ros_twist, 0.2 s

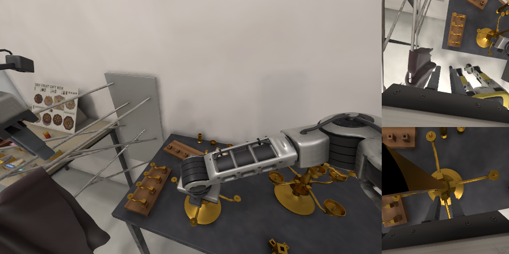R 411 -27 110, 33 -12 -94, -30 -95 1, 24. L 335 300 371, 19 -7 -98, -34 -94 0, 24. Base. Head 1 33. Camera 129 2 562, 84 2 -54, 2 -100 0

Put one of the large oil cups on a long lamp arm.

right_twist: {linear: {x: -0.103, y: -0.058, z: 0.134}, angular: {x: 0.00, y: 0.00, z: -0.21}}
right_gripper: {position: 0.064}
left_twist: {linear: {x: 0.000, y: 0.000, z: 0.000}, angular: {x: 0.00, y: 0.00, z: 0.00}}
left_gripper: {position: 0.024}
cmd_vel: {linear: {x: 0.000, y: 0.000}, angular: {z: 0.00}}
head: {pan: 0.00, tilt: 0.00}
